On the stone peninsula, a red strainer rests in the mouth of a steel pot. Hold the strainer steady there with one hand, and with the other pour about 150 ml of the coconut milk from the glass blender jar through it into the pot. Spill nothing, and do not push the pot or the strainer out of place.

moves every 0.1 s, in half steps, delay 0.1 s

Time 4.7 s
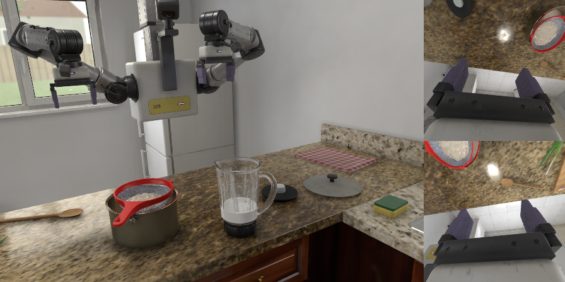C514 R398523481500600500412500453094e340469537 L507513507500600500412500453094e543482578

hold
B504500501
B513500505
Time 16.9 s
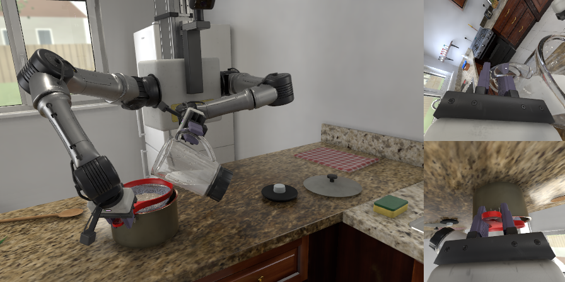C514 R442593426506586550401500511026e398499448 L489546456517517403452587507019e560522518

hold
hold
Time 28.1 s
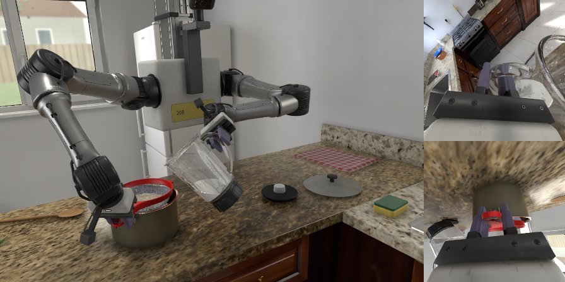C514 R442593426506587550401500511026e398499448 L509553453508526404423563511019e578534530

L563530491506500532500e546536549
L561530492505500534500e541534550
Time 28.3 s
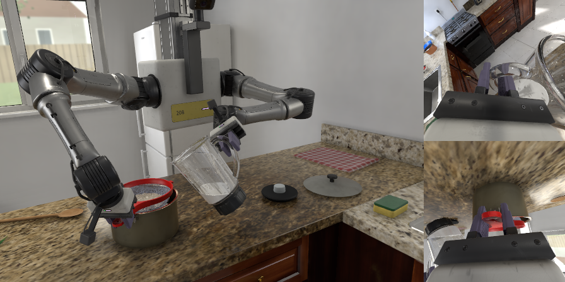C514 R442593426506587550401500511026e398499448 L515556452505529404416553512019e583538535

L557532492507502536500e540534551
L552532488505504534500e535528547
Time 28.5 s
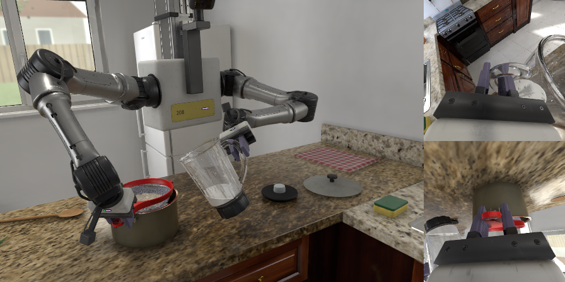C514 R442593426506587550401500511026e398499448 L522560451501531405410542513019e588542540

L550530485507508533500e530522543
L546526483508514531500e528512539
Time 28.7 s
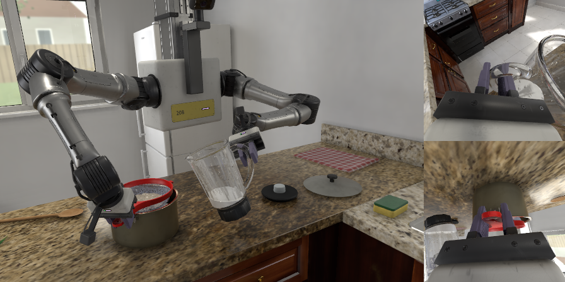C514 R442593426506587550401500511026e398499448 L527564450495532405406532516019e591545545

L542524480509520530500e526498533
L538524478507522526500e521488522
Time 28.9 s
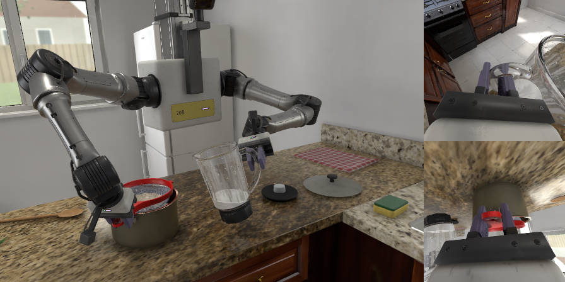C514 R442593426506587550401500511026e398499448 L532567448486534407405522523019e594547549

L534524478506522525500e515482512
L529526482507518522500e509480504
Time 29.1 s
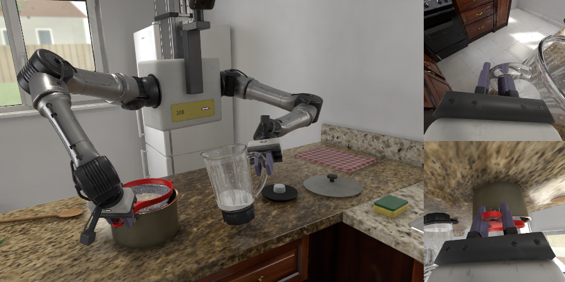C514 R442593426506587550401500511026e398499448 L536571446475535410406514531019e596545551

L522528486507514519500e503482498
L515528490505510516500e500494496
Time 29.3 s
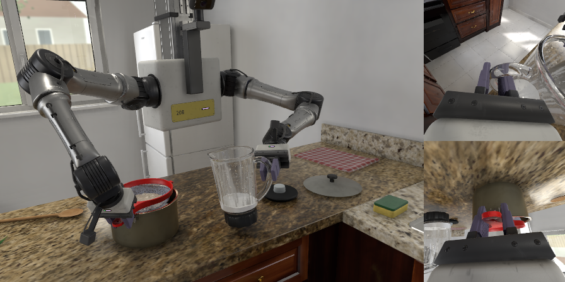C514 R442593426506587550401500511026e398499448 L538574444467535412408508537019e597544552

L508526495505506516500e498502497
L503526498e495510496
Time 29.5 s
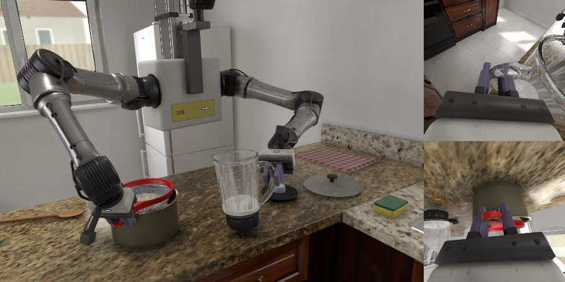C514 R442593426506586550401500511026e398499448 L540577443463534414409505541019e597543552

L500520500e494514499
L500518500e496512500
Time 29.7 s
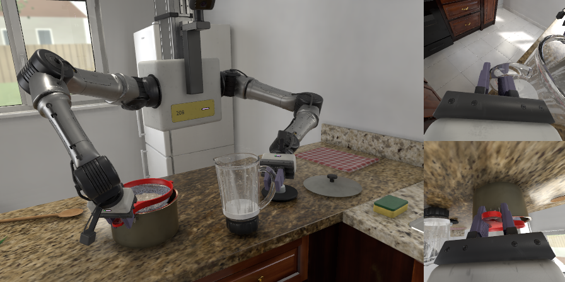C514 R442593426506587550401500511026e398499448 L540580443463534414409503541019e596545552

L500512500e497508499
L500508500e499502498
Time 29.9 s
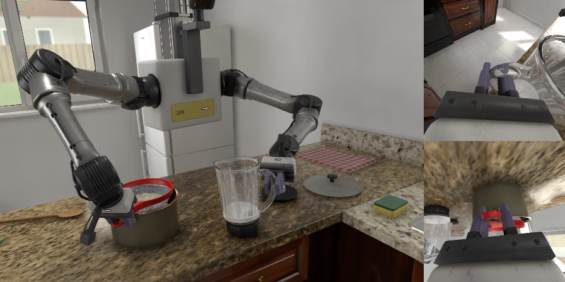C514 R442593426506587550401500511026e398499448 L540583443463534414409503541019e596547552

L498506501e499502498
R500500500 L498506501e498506501
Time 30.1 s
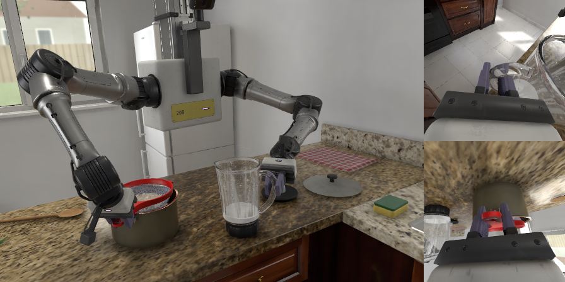C514 R442593426506586550401500511026e398499448 L540583442462534414409501541019e596548552

Le498502497
L498504501
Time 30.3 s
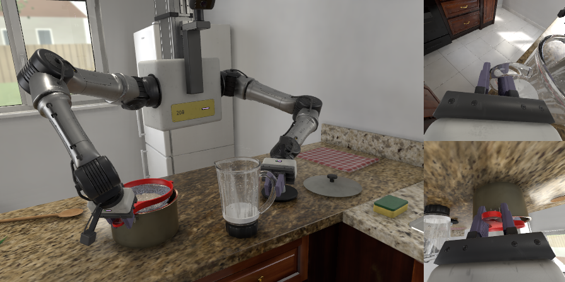C514 R442593426506586550401500511026e398499448 L540584442462534414409501541019e595548552

L497504502
hold
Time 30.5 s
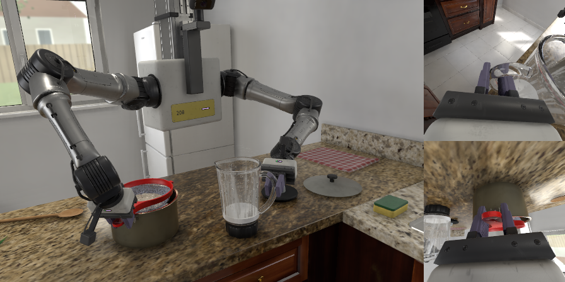C514 R442593426506586550401500511026e398499448 L540584442461534414409501541019e596548552

hold
hold
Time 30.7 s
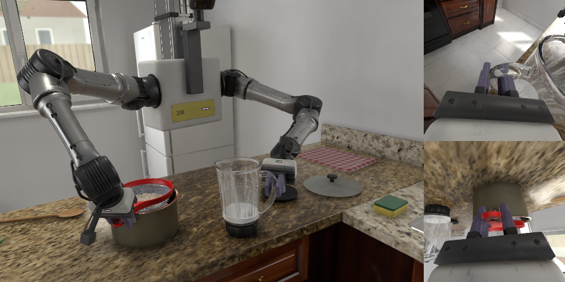C514 R442593426506586550401500511026e398499448 L540584442461534414409500541019e595548552

hold
hold
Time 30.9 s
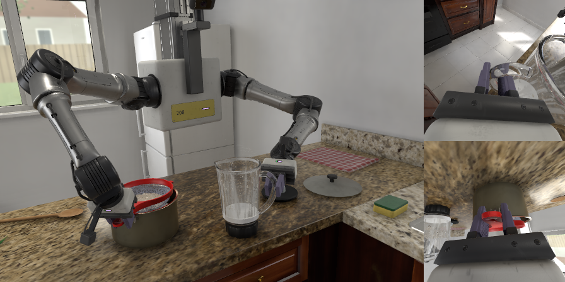C514 R442593426506586550401500511026e398499448 L540584442461534414409500541019e595548552

hold
L501496502500500500500
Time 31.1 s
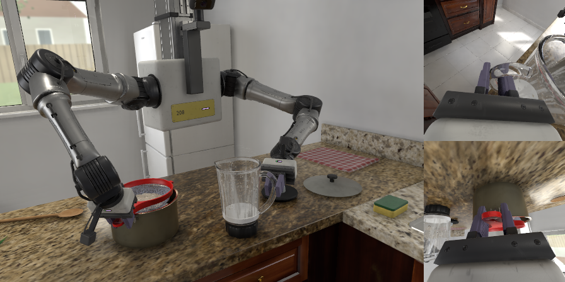C514 R442593426506586550401500511026e398499448 L540584442461534414409500541019e595548552

hold
L500496500
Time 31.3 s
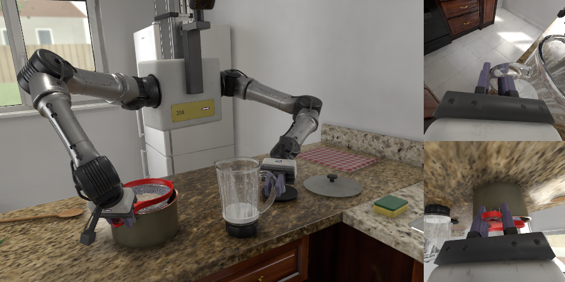C514 R442593426506586550401500511026e398499448 L540583443462534414409501541019e596548552

hold
L502494499499500498500
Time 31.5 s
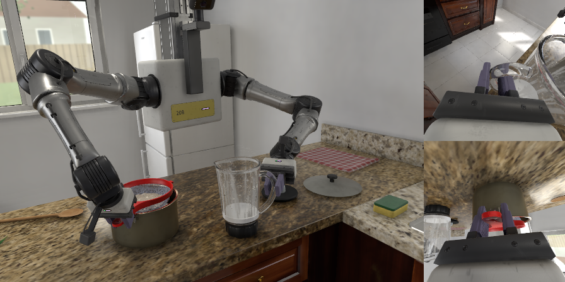C514 R442593426506586550401500511026e398499448 L540583443462534414409501541019e596548552

hold
L503496501
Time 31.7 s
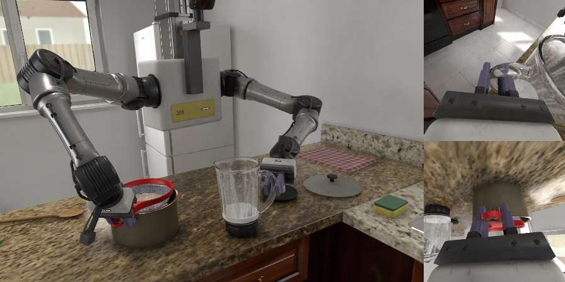C514 R442593426506586550401500511026e398499448 L540583443462534414409502541019e596548552

hold
hold
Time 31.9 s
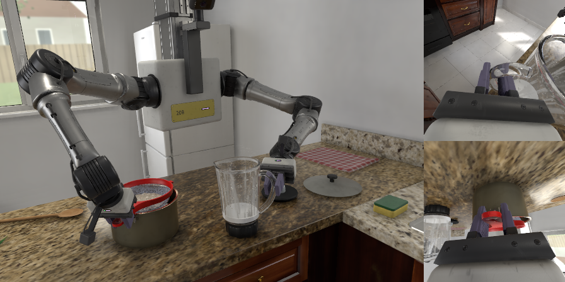C514 R442593426506586550401500511026e398499448 L540583443462534414409502541019e596548552

R502500499500500500534 L502504499502500503512
L499510498503500505500
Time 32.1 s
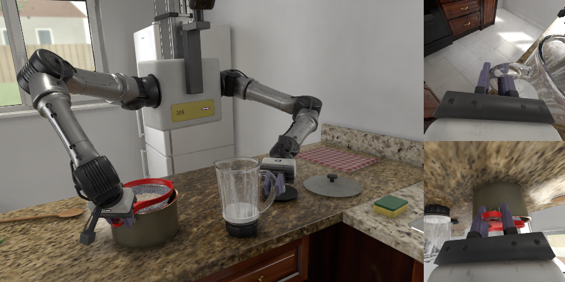C514 R442593426506586550401500511026e398499448 L540583443462534414409502541019e596548552

R500500500 L497512499
hold
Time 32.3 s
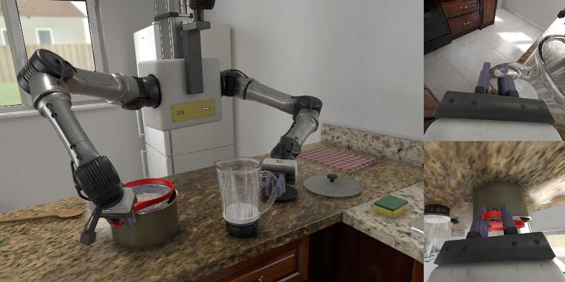C514 R443593426506586550401500511032e398499448 L541584442461534414409500541019e595548552

hold
hold
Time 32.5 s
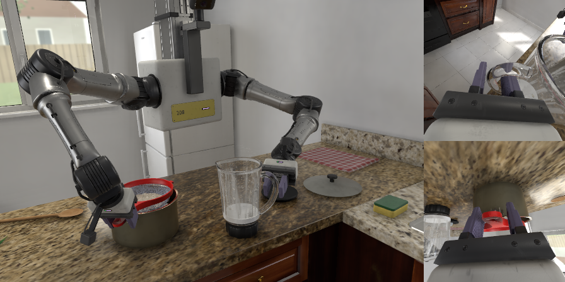C514 R442593426506586550401500511050e398499448 L541584442461534414409499541031e595548552

hold
hold
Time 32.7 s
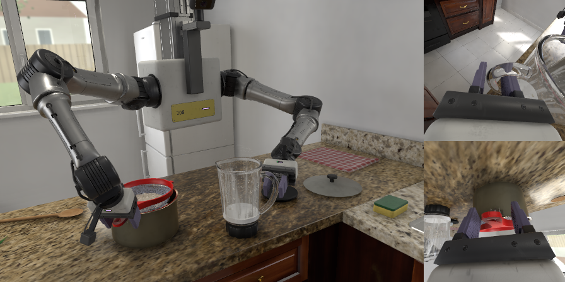C514 R442593426506586550401500511060e398499448 L541584442461534414409499541031e595548552

L494506502
L494508502
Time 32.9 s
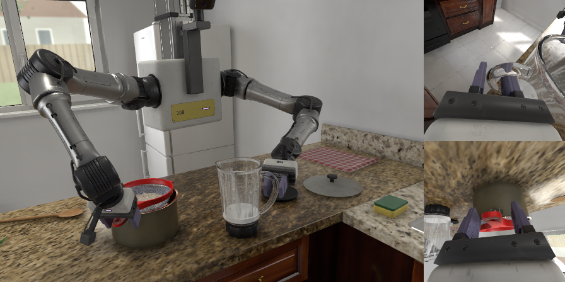C514 R442593426506586550401500511060e398499448 L541584442461534414409499541031e595548552

hold
L494510502
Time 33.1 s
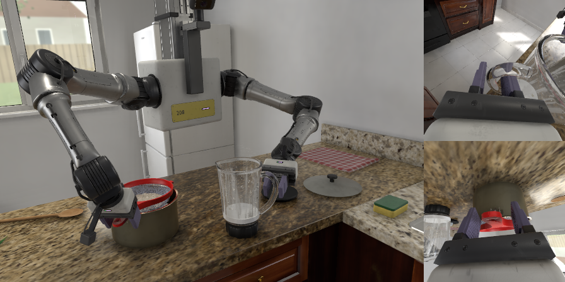C514 R442593426506586550401500511060e398499448 L541584443461533414409499541031e595548552

R497498499 L494510502
L496510500
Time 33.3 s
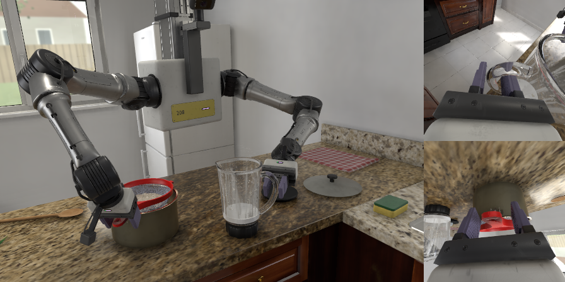C514 R442593426506586550401500511060e398499448 L541585443461533414409499542031e595549552

R498494497500500500503 L497508507
R499488491 L502504518
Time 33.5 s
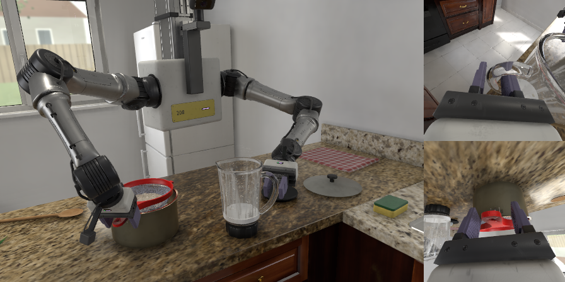C514 R442592426506586550401500511060e397499448 L541585443461533414409499542031e595549552

R498476482500500500508 L508496531
R495466474 L516488540
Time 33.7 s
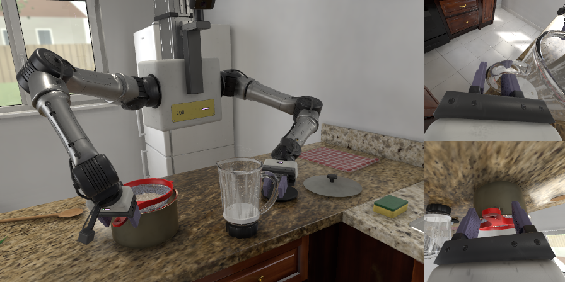C514 R442591425506586550401500511068e397499448 L541585445461534414409499541031e596549554

R498456468500500500507 L523482547502500499506
R497450466 L526478552
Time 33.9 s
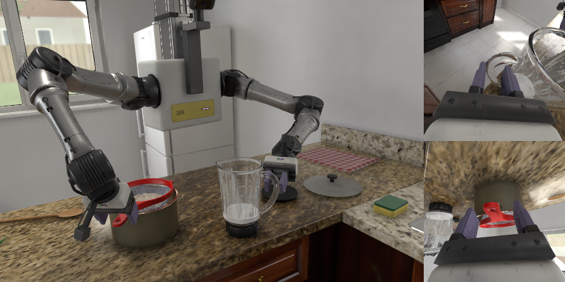C514 R441587422506587550401500511073e397498449 L543583449461534414409499541031e599549557

R498446471500500500507 L527472557500500500520
R497440481 L527468561
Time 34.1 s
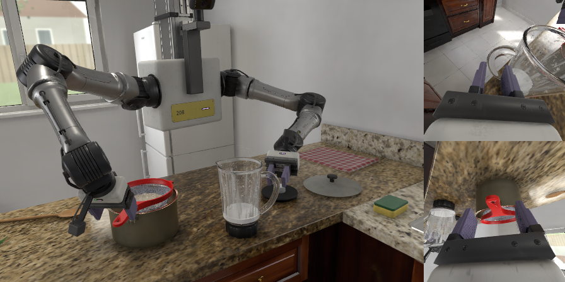C514 R441581418506586550401500511080e398496449 L546581455461534415409499541031e602546562

R499444491 L526468555500500500523
R500456496 L520474539
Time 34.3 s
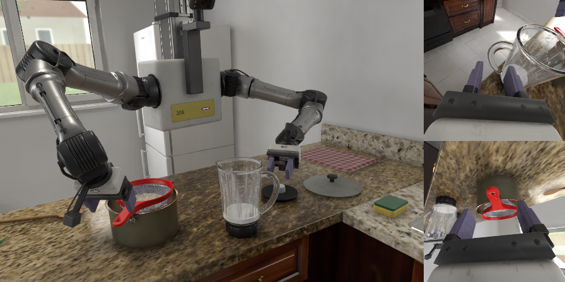C514 R441575416506587550401501511082e397494450 L549577462461534414409499541047e606544569

R499472498 L511486524
R500488500 L504494509
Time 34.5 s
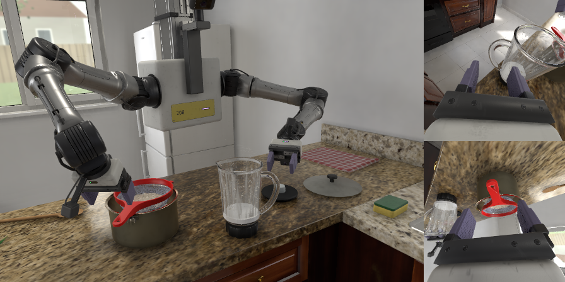C514 R441571416506587550401501511082e396492451 L551575465461534414409499541056e608542573

R500498500501500502503
hold
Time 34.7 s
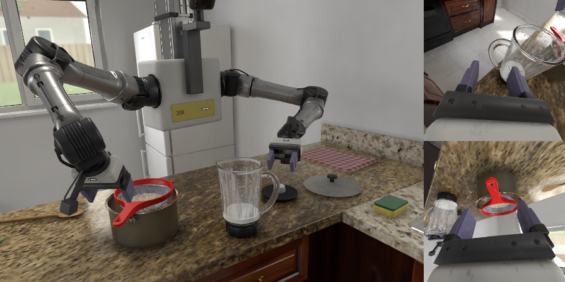C514 R441570416506586550401500511082e396491451 L551574466461534414409499541056e609541575

hold
L500500500
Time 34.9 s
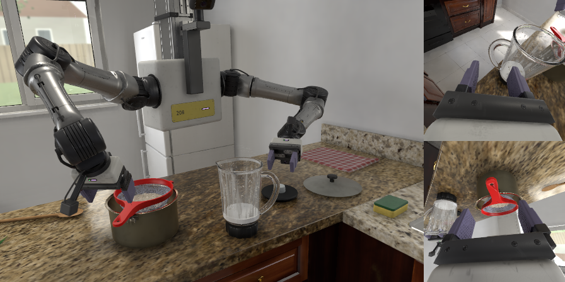C514 R441570416505586550401500511085e396491451 L551574466461534414409499541056e609541574

hold
hold
